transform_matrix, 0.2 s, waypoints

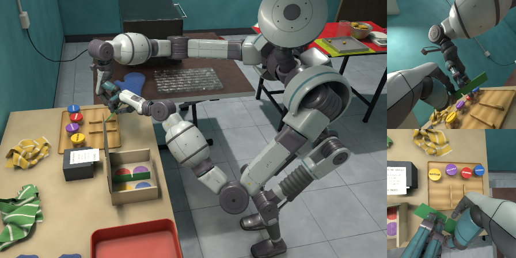R 804 -196 174, -59 41 -70, 57 -40 -72, 35, tips 21 20 153, 21 96 155, 9 54 92. L 815 -145 182, 57 -39 -73, -60 41 -69, 0, tips 22 -49 153, 31 -67 154, 5 -66 155. Base. Camera 803 1108 1047, -21 -76 -62, -97 22 5
right matrix: 0.571 0.573 -0.589 0.804 0.821 -0.398 0.409 -0.196 0.000 -0.717 -0.697 0.174; gripper: 0.035; thumb: 0.021 0.020 0.153; index: 0.021 0.096 0.155; middle: 0.009 0.054 0.092
left matrix: -0.561 -0.601 0.569 0.815 -0.828 0.406 -0.387 -0.145 0.001 -0.689 -0.725 0.182; gripper: 0.000; thumb: 0.022 -0.049 0.153; index: 0.031 -0.067 0.154; middle: 0.005 -0.066 0.155
base: 0.000 0.000 0.000

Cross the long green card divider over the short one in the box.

right matrix: 0.571 0.573 -0.589 0.810 0.821 -0.398 0.409 -0.200 0.000 -0.717 -0.697 0.181; thumb: 0.022 0.020 0.153
left thumb: 0.024 -0.070 0.145; index: 0.030 -0.055 0.149; middle: 0.006 -0.057 0.151
